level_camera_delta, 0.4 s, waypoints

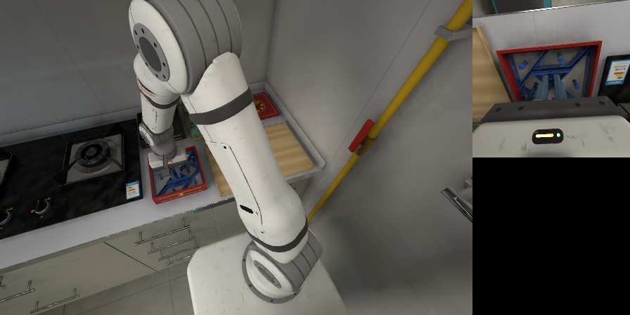R -213 632 398, 0 100 0, -95 0 -32, 11. Base. Camera 688, 0 80 60, 100 0 0

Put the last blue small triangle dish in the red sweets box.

R500515500500500500495 B500500500
